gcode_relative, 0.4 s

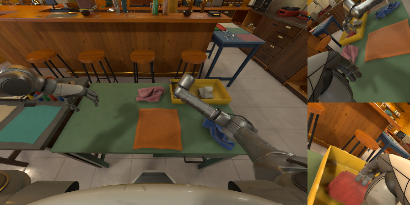R 730 -222 863, 15 -7 -99, 92 -36 17, 63, tips 12 11 134, 25 89 136, 6 90 136, -12 91 131. L 451 341 1002, 0 0 -100, -50 87 0, 71, tips 12 -8 134, 25 -94 136, 6 -95 135, -12 -95 131. Base. Head 0 50. Camera 132 1 1415, 64 0 -77, 0 -100 0

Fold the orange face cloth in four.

T1 G91 G1 X-8.3 Y0.0 Z40.2 A1.2 B3.0 C2.8 S63.4
T2 G91 G1 X0.0 Y0.0 Z0.0 A0.0 B0.0 C0.0 S70.8
